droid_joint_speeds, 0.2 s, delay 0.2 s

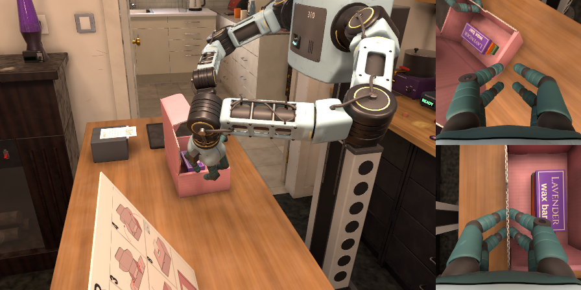R joints 58 34 -87 103 73 -57 65, 392 4 56, -2 47 -88, 100 3 0, 0, tips 18 -7 130, 19 5 130, -19 6 130, -19 -6 130. L joints 43 54 -48 87 97 -85 -32, 461 230 121, -12 -51 -85, -61 72 -34, 15, tips 18 16 131, 19 -16 131, -19 -15 131, -19 15 131. Torso joints 814. Base. Camera 624 973 570, -22 -86 -45, -97 24 1

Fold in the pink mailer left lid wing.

[0.00, 0.00, 0.00, 0.00, 0.00, 0.00, 0.00, 1.00, 0.000, 0.000, 0.000, 0.000, 0.000, 0.000, 0.000, 0.000, 0.000, 0.000, 0.000, 0.000, -0.09, 0.00, 0.18, -0.44, 0.48, 0.04, 0.63, 0.86, 0.000, 0.000, 0.000, 0.000, 0.000, 0.000, 0.000, 0.000, 0.000, 0.000, 0.000, 0.000, 0.000, 0.000, 0.000, 0.00]
